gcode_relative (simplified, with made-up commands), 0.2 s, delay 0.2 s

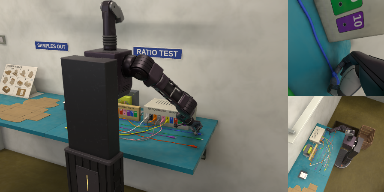R 548 -307 2, 4 -54 -84, 100 6 1, 5, tips 15 25 91, 15 48 93, 5 37 62, -8 34 56, -18 33 51. Base. Camera -936 -717 724, 84 46 -30, 48 -88 0

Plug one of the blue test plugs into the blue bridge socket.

G91 G1 X0.0 Y0.0 Z0.0 A0.0 B0.0 C0.0 S0.0
M100 (thumb) 1.0 5.3 -3.2
M100 (index) 1.6 -5.4 -3.8
M100 (middle) 0.0 0.0 -1.6
M100 (ring) 0.0 0.0 -1.0
M100 (little) 0.9 0.0 -1.1
